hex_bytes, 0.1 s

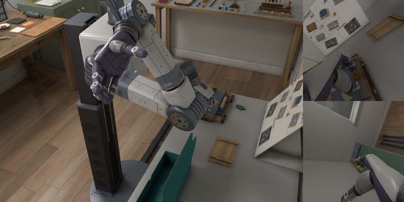R -71 295 500, 39 -5 -92, -77 53 -36, 96, tips 15 -12 123, 21 106 124, 4 106 125, -13 107 122, -28 104 102. L 239 887 1141, 0 100 -1, -92 0 38, 33, tips 15 -23 124, 23 -70 125, 7 -70 125, -10 -40 66, -21 -39 59. Base. Camera 940, -2 59 81, 100 3 0

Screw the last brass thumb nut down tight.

8008008008008008000008008008008008008008008008008008008008008008008028097FA7F57F36E3BB0800800800800800800800811800800800800803807813800800800
